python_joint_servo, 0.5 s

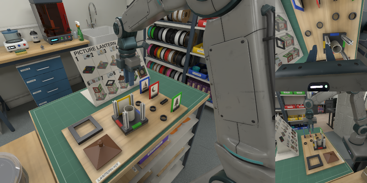R joints -1 21 5 94 -2 65 84, 560 44 169, 0 0 -100, -98 -21 0, 24. Torso joints 434. Camera 49 236 492, 75 -34 -57, -43 -90 -2
arm.servo_j([-0.019, 0.363, 0.088, 1.649, -0.034, 1.130, 1.474])
arm.gripper.move(0.024)
torso.move(0.434)

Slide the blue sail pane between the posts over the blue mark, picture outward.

arm.servo_j([0.129, 0.577, 0.053, 1.346, -0.031, 1.218, 1.215])
